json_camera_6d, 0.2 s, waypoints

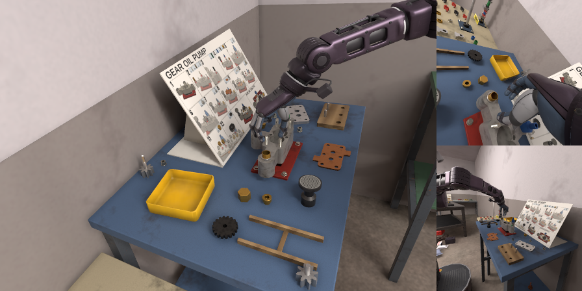R 127 -26 702, 9 81 58, -99 16 -6, 34, tips 12 16 105, 20 62 105, 5 63 106, -9 34 55, -18 33 50. Base. Camera 518, -10 -82 -57
{"arm": {"position": [0.127, -0.026, 0.702], "rotation": [0.141, 0.570, -0.810, -0.986, 0.157, -0.061], "gripper": 0.034, "thumb": [0.012, 0.016, 0.105], "index": [0.020, 0.062, 0.105], "middle": [0.005, 0.063, 0.106], "ring": [-0.009, 0.034, 0.055], "little": [-0.018, 0.033, 0.050]}, "base": [0.000, 0.000, 0.000]}

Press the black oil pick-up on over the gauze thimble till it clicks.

{"arm": {"position": [0.160, 0.018, 0.650], "rotation": [0.195, 0.551, -0.811, -0.976, 0.192, -0.104], "gripper": 0.035, "thumb": [0.012, 0.016, 0.105], "index": [0.020, 0.062, 0.105], "middle": [0.005, 0.064, 0.106], "ring": [-0.009, 0.034, 0.055], "little": [-0.017, 0.033, 0.049]}, "base": [0.000, 0.000, 0.000]}
